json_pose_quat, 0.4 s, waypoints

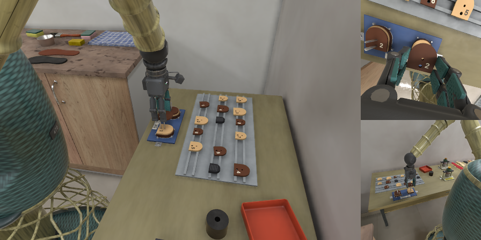R 515 121 100, 1 -1 -100, -30 -95 0, 52. Base. Camera 535 -573 591, 5 79 -61, 99 -10 -4
{"arm": {"position": [0.515, 0.121, 0.100], "rotation": [0.003, 0.989, -0.151, 0.005], "gripper": 0.052}, "base": [0.000, 0.000, 0.000]}

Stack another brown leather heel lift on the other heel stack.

{"arm": {"position": [0.510, 0.124, 0.087], "rotation": [0.002, 0.989, -0.151, 0.004], "gripper": 0.046}, "base": [0.000, 0.000, -0.001]}
